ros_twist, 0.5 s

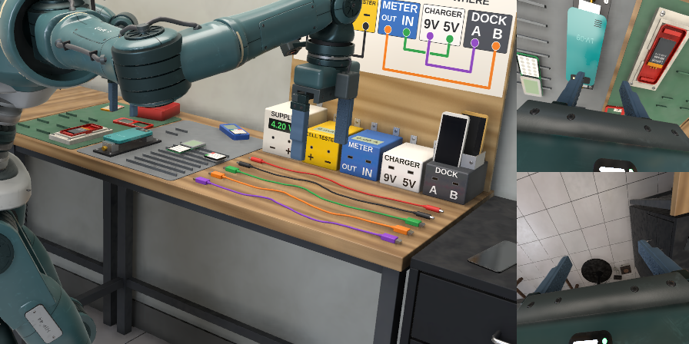R 374 -481 263, -1 0 -100, 89 46 -1, 110. L 346 423 86, 0 0 -100, -48 88 0, 59. Base. Camera -220 -1442 594, 43 84 -32, 90 -44 6

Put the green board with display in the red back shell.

right_twist: {linear: {x: 0.000, y: 0.000, z: 0.000}, angular: {x: 0.00, y: 0.00, z: 0.00}}
right_gripper: {position: 0.110}
left_twist: {linear: {x: 0.217, y: -0.136, z: -0.004}, angular: {x: -0.01, y: 0.00, z: 0.00}}
left_gripper: {position: 0.059}
cmd_vel: {linear: {x: 0.000, y: 0.000}, angular: {z: 0.000}}
